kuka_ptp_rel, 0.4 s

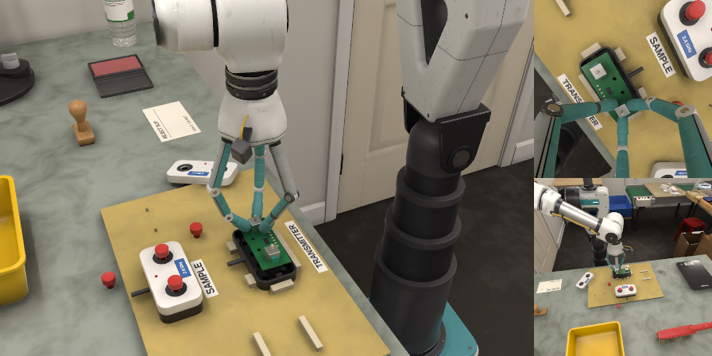R joints 123 1 -117 99 -62 62 -41, 381 145 56, 1 1 -100, 57 -82 0, 14, tips 0 -15 199, 10 6 199, -12 6 199. Torso joints 334. Camera 541 722 587, -23 -76 -61, -95 30 -1

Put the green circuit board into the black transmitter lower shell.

PTP_REL {A1 -0.14, A2 -0.21, A3 -0.02, A4 -0.19, A5 -0.04, A6 -0.03, A7 0.05}
GRIP(0.0)
